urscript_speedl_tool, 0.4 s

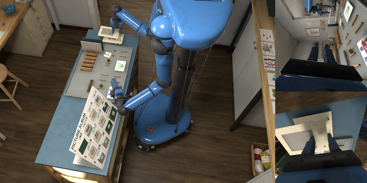R -163 1408 1479, -8 100 0, 99 8 -15, 43. L -158 1353 952, -33 -9 94, -27 96 -1, 22. Base. Camera 1510, 0 84 54, 100 -1 0

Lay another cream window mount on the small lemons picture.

speedl(in_tool([0.023, 0.007, 0.054, -0.12, 0.00, 0.00]), a=5) # right
rq_move(152) # right
speedl(in_tool([-0.031, 0.033, -0.239, -0.03, -0.57, 0.28]), a=5) # left
rq_move(195) # left
set_base([0.000, 0.000, 0.000])
